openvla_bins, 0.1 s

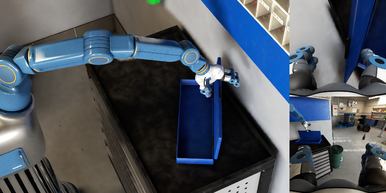R -552 229 1429, 100 8 -5, -10 79 -60, 115, tips 0 -72 116, 15 70 117, -15 70 117. L 283 -38 1782, 63 51 58, -77 39 50, 101, tips 0 63 116, 15 -60 118, -15 -60 118. Camera 2557, -8 -64 -76

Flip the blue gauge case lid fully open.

128 128 128 128 128 128 255 128 128 128 128 128 128 128 128 128 117 121 122 129 122 133 255 128 128 128 128 128 128 128 128 128
